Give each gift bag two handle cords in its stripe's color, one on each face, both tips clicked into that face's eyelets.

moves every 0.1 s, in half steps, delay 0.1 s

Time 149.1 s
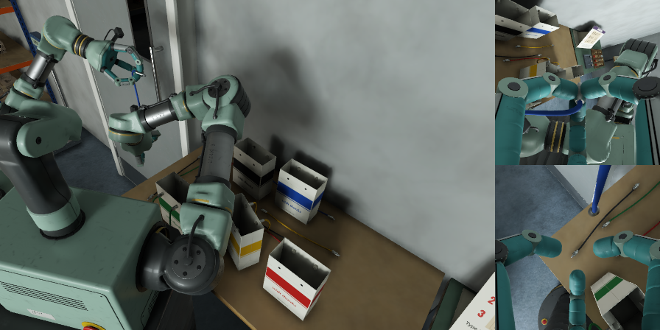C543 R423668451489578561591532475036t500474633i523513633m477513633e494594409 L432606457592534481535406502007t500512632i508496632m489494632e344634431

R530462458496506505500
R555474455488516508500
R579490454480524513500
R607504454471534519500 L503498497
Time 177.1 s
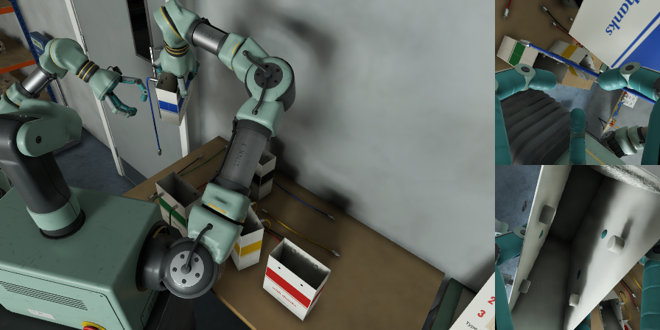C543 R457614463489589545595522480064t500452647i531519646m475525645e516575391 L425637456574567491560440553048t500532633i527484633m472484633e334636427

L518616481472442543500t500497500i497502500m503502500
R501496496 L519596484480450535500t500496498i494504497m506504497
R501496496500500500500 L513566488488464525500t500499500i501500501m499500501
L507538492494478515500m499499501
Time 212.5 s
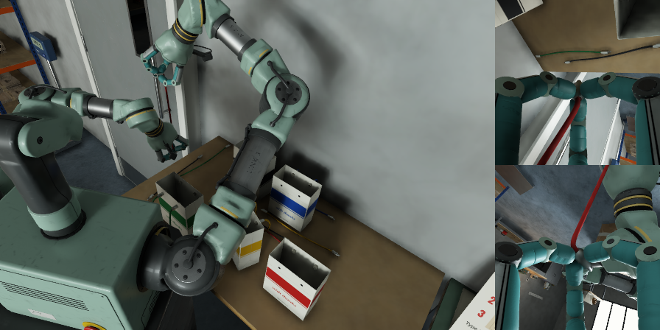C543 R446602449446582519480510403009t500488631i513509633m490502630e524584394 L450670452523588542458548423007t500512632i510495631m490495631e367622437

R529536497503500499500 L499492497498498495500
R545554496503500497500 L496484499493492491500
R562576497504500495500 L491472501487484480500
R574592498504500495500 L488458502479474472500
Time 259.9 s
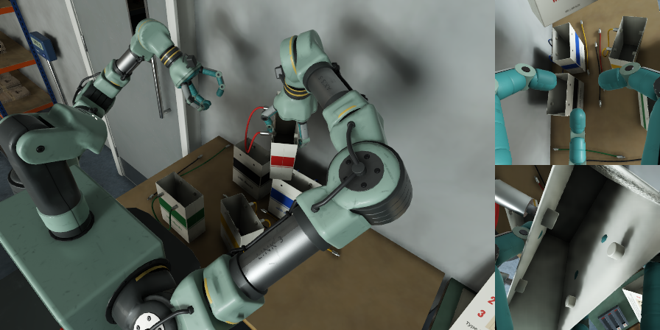C543 R535614408508595531599495490064t500451647i527521644m471523646e544571323 L480623447568569474462503408046t500531633i526485632m473485632e391631461

R539516382470426488500 L414596472585514534500t500499500i499500500m501500500
R541538381471424491500 L424584474573512532500t500493497i490505496m510506496
R540570380473422493500 L444562479554510526500t500501501i503498503m497498503
R539600382474424496500 L463540485535506516500
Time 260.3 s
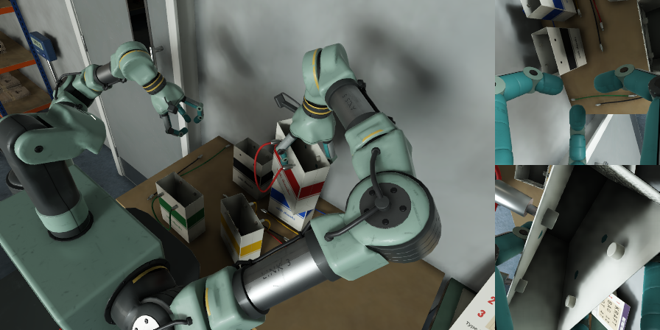C543 R541618387504599517593490535064t500451647i527521644m471523646e548572310 L465640444553584510452539422031t500525631i519489630m481489630e378626459

R535626391475430498500 L482518491518504509500
R531640407478438500500
R521646431484454502500e539568466
R512646453490470503500
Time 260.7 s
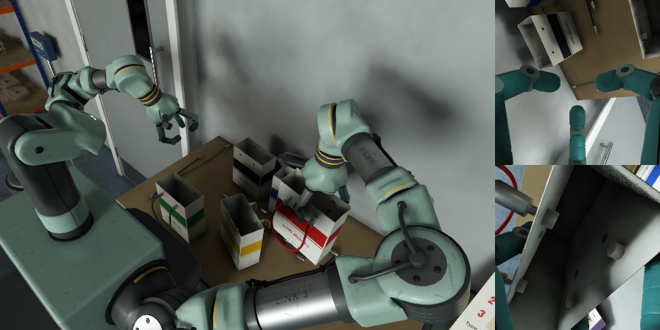C543 R548640369501600504571497570064t500451647i527521644m471523646e556582298 L462644443548586519447545428040t500528632i524486633m476486633e376624459

R503646475495484502500 L498498499
R500646489
R499646497
R498644499
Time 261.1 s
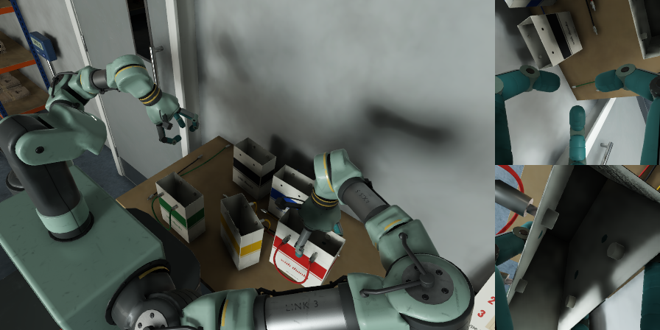C543 R549666365500600500563500577064t500451647i527521644m471523646e562594296 L462644443548586518447545428040t500528632i524486633m476486633e376624459

R499632497
R497614497
R497588497501500498500
R496564499
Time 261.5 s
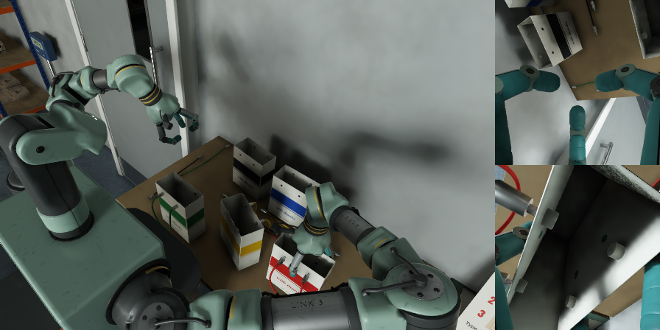C543 R549689365499600500564500577064t500451647i527521644m471523646e566606299 L462644443548586518447545428040t500528632i524486633m476486633e376624459

R498546499
R498534499t500510499i499495500m502495500
R499522497t500504500i500498500m500498500
R499512497t500499500i500500501m499500500
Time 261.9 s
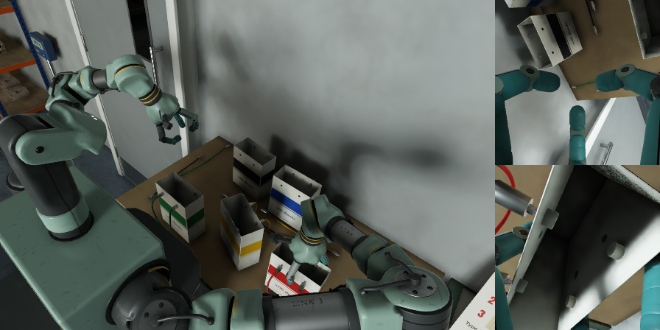C543 R549698365500600500564500577065t500451647i527522644m471523646e567612302 L462644443548586518447545428040t500528632i524486633m476486633e376624459

R499504497t500498500i501501502m498501500
R498500499t500497500i503501502m497501501
R498498499t500497500i504502501m496502501
Rt500490500i519507501m483506501
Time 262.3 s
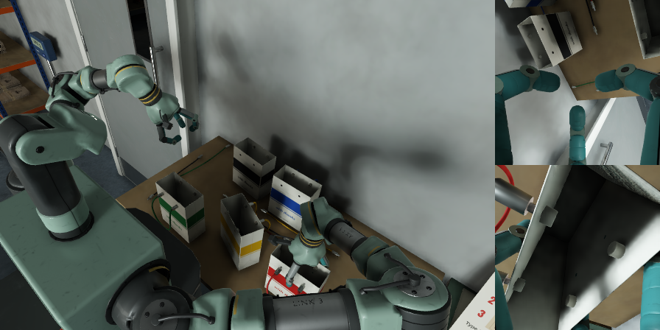C543 R549699365500600500564500577071t500447647i529523646m469525647e567613302 L462644443548586518447545428040t500528632i524486633m476486633e376624459

Rt500480499i528511500m475509500
Rt500480500i528512500m473510500
Rt500490500i518508499m482507499
hold
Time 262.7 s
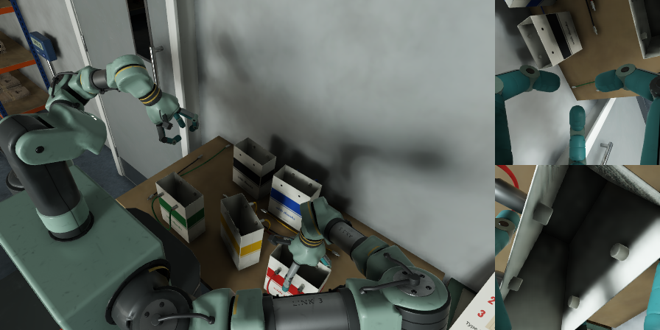C543 R549699365500600500564500577122t500426647i557535647m443534648e567613302 L462644443548586518447545428040t500528632i524486633m476486633e376624459

Ri504501499m496501499
Ri502500500
hold
hold
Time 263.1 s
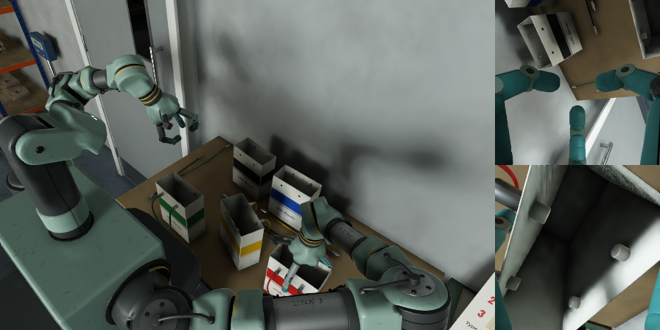C543 R549699365500600500564500577130t500427647i563537647m437536647e567613302 L462644443548586518447545428040t500528632i524486633m476486633e376624459

hold
hold
R498498499
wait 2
R498482499
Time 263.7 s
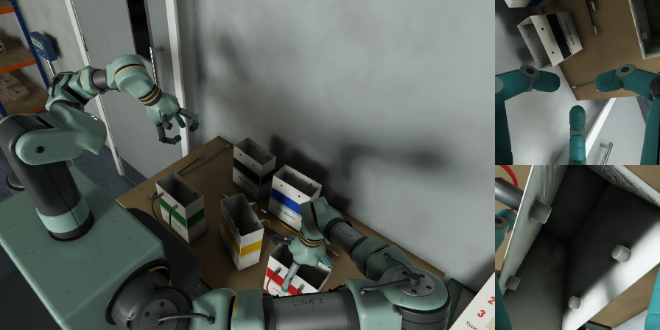C543 R549699365500600500564500577130t500427647i563537647m437536647e567613302 L462644443548586518447545428040t500528632i524486633m476486633e376624459

R498462499
R498426499e491454490
R499398497t500505500i497498500m504498500
R498380499t500513500i490494500m510494500
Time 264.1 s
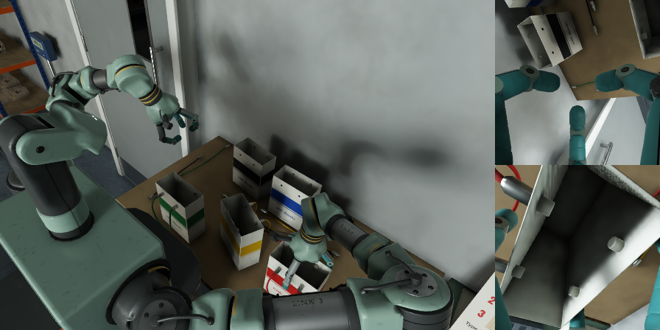C543 R549694365500600500564500577130t500427647i563537647m437536647e567610301 L462644443548586518447545428040t500528632i524486633m476486633e376624459

R500384500500502500500m510494500
R505410504500506500500t500508500i490494500m510494500
R511440509500510500500t500504500i490494500m510494500
R518472514500516500500t500503500i490494500m511494500
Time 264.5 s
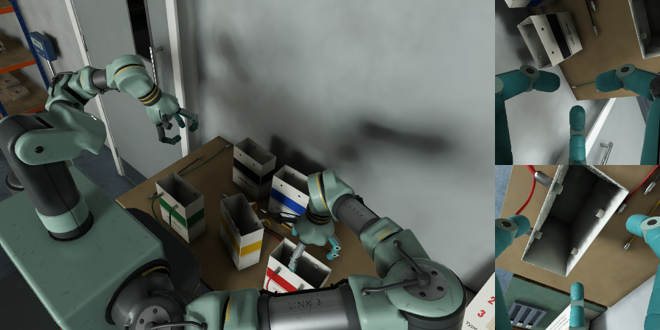C543 R549675365500600501564499576106t500439647i553531647m447530647e564600298 L462644443548586518447545428040t500528632i524486633m476486633e376624459

R525488519501518498500t500505500i490494500m511494500
R526496521503520499500t500508500i490494498m511494497
R525498523503520499500t500509500i490494494m510494492
R525498523503522499500t500509500i490494490m511494488
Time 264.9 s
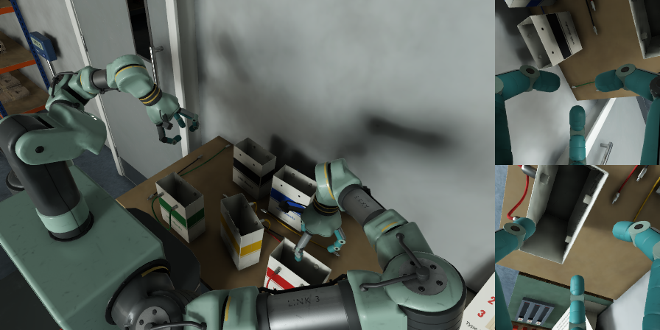C543 R553672368501600501572499570082t500445647i541524646m461523646e563598299 L462644443548586518447545428040t500528632i524486633m476486633e376624459

R526498521503522497500t500510497i489494488m510494489
R526498521503520497500t500512492i490494491m510494493
R526498521503520497500t500512489i490495496m509495498
R526498521503520499500t500512489i491495499m505497499
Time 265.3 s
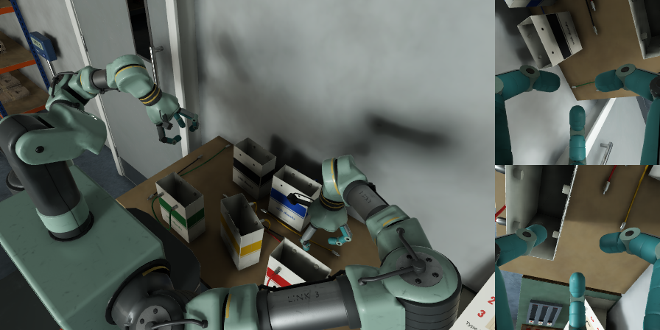C543 R558672372502600502580497560052t500459644i527516634m474515633e564599302 L462644443548586518447545428040t500528632i524486633m476486633e376624459

R526498521503520499500t500510493i495497500m505497500
R528498522503520499500t500507497i497498500
R528496522503522499500t500506499
R526496521503522499500t500505500
